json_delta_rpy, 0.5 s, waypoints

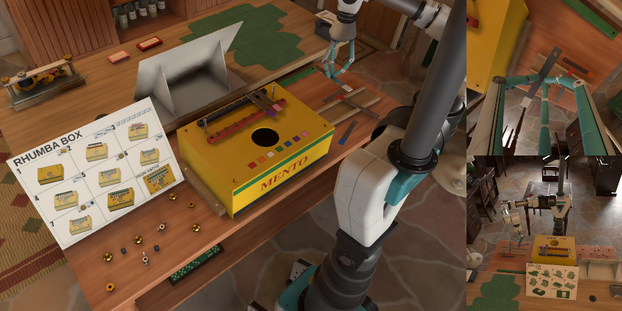R 454 -423 968, 0 0 -100, -10 -99 0, 7, tips 0 -18 199, 4 4 199, -4 4 200. Base. Camera -116 549 1759, 49 -44 -76, -66 -75 0

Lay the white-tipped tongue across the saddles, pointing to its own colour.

{"arm": {"position": {"x": 45.4, "y": 206.7, "z": 43.1}, "rotation": {"roll": 0.1, "pitch": -0.3, "yaw": 0.9}, "grip": 0.10, "thumb": {"thumb_x": 0.0, "thumb_y": 18.2, "thumb_z": -6.3}, "index": {"index_x": -21.1, "index_y": -14.3, "index_z": -11.3}, "middle": {"middle_x": 23.9, "middle_y": -15.2, "middle_z": -13.0}}, "base": {"forward": 0.1, "left": 0.0, "turn_left": 0.0}}
